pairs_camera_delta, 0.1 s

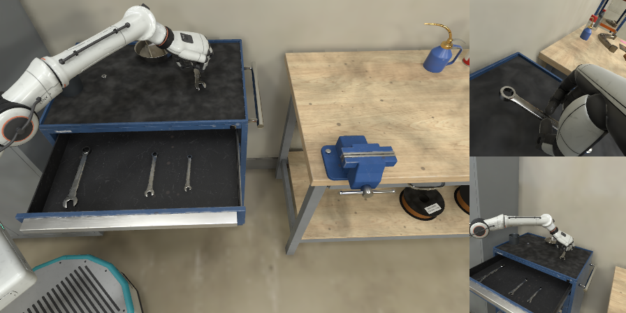R -141 -330 1095, 0 35 94, 97 -24 9, 2, tips 25 49 155, 26 81 157, 9 64 90, -15 61 80, -31 59 72. Camera 839, 0 -59 -81

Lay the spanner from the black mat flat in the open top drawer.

position x=-5 y=+5 z=-9 grip=-2 thumb thumb_x=+0 thumb_y=+7 thumb_z=-3 index index_x=+1 index_y=-7 index_z=-4 middle middle_x=+0 middle_y=+0 middle_z=+0 ring ring_x=+0 ring_y=+1 ring_z=-1 little little_x=+1 little_y=+0 little_z=+0
